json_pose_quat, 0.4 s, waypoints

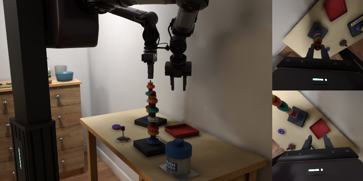R 460 -247 993, 31 21 -93, 57 -82 0, 40. L 503 -33 1020, -1 0 -100, -85 -52 0, 22. Base. Camera -467 -968 1214, 67 72 -20, 73 -68 -2
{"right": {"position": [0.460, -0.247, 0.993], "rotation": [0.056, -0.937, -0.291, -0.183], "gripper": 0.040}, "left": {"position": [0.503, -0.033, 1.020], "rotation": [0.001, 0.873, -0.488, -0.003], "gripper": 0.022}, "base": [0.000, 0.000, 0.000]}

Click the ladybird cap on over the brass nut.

{"right": {"position": [0.460, -0.246, 0.993], "rotation": [0.056, -0.937, -0.292, -0.182]}, "left": {"position": [0.502, -0.032, 1.017], "rotation": [0.000, 0.877, -0.481, 0.001], "gripper": 0.000}}
